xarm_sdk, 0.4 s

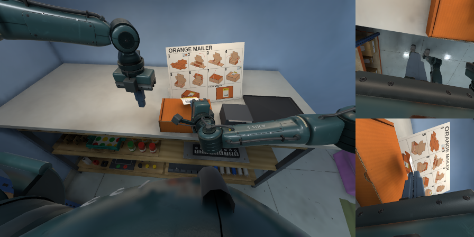R 510 41 158, 91 33 -25, 24 6 97, 0. L 427 215 200, 0 0 -100, 6 -100 0, 0. Base. Camera 107 17 507, 66 14 -74, 21 -98 0
right.set_servo_cartesian([509.5, 40.8, 157.9, 104.3, -1.6, 109.4])
right.set_gripper_position(1)
left.set_servo_cartesian([426.8, 215.4, 199.7, -180.0, 0.0, 3.4])
left.set_gripper_position(0)
base.move(0.0, 0.0, 0.0)

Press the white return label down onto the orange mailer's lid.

right.set_servo_cartesian([521.6, 44.8, 150.2, 112.8, 0.8, 100.0])
right.set_gripper_position(3)
left.set_servo_cartesian([525.0, 212.8, 185.8, -179.9, -0.3, 9.8])
left.set_gripper_position(1)
base.move(0.2, 0.1, 0.0)
